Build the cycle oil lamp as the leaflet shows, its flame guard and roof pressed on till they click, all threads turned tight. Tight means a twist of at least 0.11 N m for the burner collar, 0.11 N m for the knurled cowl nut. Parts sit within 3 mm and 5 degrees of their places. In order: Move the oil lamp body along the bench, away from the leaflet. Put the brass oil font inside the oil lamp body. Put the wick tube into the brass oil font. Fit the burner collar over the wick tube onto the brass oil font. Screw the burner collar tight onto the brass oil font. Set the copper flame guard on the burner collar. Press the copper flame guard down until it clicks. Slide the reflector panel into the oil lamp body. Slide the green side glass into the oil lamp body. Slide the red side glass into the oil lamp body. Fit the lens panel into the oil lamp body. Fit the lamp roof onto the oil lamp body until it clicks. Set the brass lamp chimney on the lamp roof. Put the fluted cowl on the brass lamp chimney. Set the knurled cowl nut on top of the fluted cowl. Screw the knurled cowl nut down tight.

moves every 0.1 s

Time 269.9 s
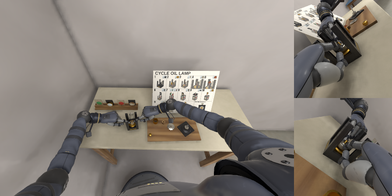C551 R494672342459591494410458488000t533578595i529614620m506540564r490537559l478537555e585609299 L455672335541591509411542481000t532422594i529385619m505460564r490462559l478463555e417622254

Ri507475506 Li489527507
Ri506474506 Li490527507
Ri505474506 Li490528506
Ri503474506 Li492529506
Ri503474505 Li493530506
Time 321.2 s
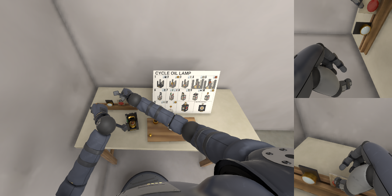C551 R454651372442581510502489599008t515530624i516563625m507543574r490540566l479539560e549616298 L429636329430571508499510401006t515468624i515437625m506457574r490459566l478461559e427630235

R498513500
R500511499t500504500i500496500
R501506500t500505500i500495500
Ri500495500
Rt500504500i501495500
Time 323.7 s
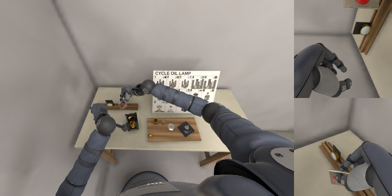C551 R462636353457585470437496577000t515539624i517553625m507545563r490543556l478542551e570601312 L429637329430571508499510401006t515468624i515437625m506457574r490459566l478461559e427630234

R512487502493476502500
R512486504493477502500
R512486503493477503500
R512487500493476503500
R512489498494476503500
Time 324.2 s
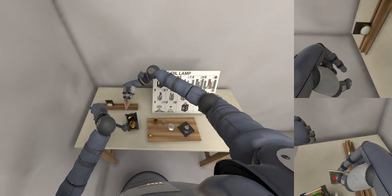C551 R470628353473578443409500542000t515539624i517553625m507545563r490543556l478542550e565593318 L429637329430571508499510401006t515468624i515437625m506457574r490459566l478461559e427630234

R513491493495476504500
R514493488496476504500
R515495482498476504500
R516498476499477504500
R516502474499478504500
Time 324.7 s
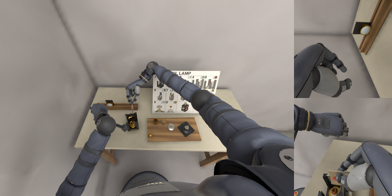C551 R479626344496573432400493499000t515539624i517553625m507545563r490543556l478542550e557591320 L429637329430571508499510401006t515468624i515437625m506457574r490459566l478461559e427630234

R515504476499480504500
R509508484499487503500
R503511493500494501500
R501507498500498500500
Rt503510497
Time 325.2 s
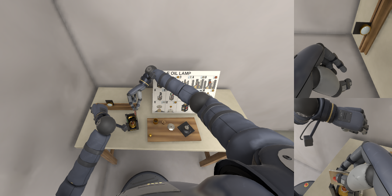C551 R483629338505573432402490482000t515539624i517553625m507545563r490543556l478542550e556593319 L429637329431571508499510401006t515468624i515437625m506457574r490459566l478461559e427630234

R500500500
hold
R500500500500501500500
R500501500500503498500
R500502500501506496500e511499500
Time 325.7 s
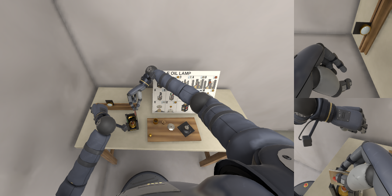C551 R483630338504573432401492486000t515539624i517553625m507545563r490543556l478542550e556593319 L429637329431571508499510401006t515468624i515437625m506457574r490459566l478461559e427630234

R500503499501508495500
R500504499501509494500
R500506500501507496500
R500508501
R500507501502501500500
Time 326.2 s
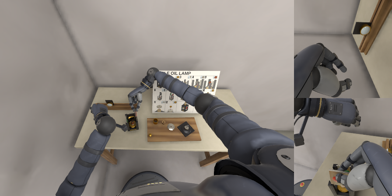C551 R483633338501574433400498496000t515539624i517553625m507545563r490543556l478542550e561594318 L429637329430571508499510401006t515468624i515437625m506457574r490459566l478461559e427630235

R499504500504500500500
R501504497506500501500
R501504495506500501500
R501502496504500501500
hold
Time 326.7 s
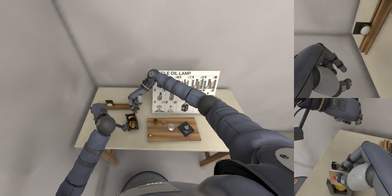C551 R483635337500580440400497496000t515539624i517553625m507545563r490543556l478542550e565595317 L429636329430571508499510401006t515468624i515437625m506457574r490459566l478461559e426630235

R500500500
hold
hold
R500503498503500500500
R501508495506500501500
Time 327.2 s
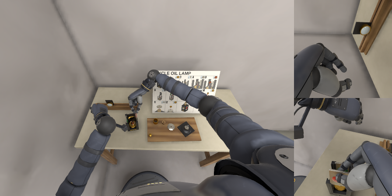C551 R483636336500581442400497496000t515539624i517553625m507545563r490543556l478542550e566595316 L429637329430571508499510401006t515468624i515437625m506457574r490459566l478461559e427630234

R501517495505500501500
R501524497503500501500
R500528499
R500528500501500500500
R499521500
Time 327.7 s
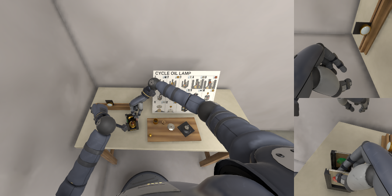C551 R483650335499584446400496496000t515539624i517553625m507545563r490543556l478542550e565600313 L429637329430571508499510401006t515468624i515437625m506457574r490459566l478461559e427630234

R500514499
hold
R500502500
hold
hold
Rt502507497i501492497 L496500499
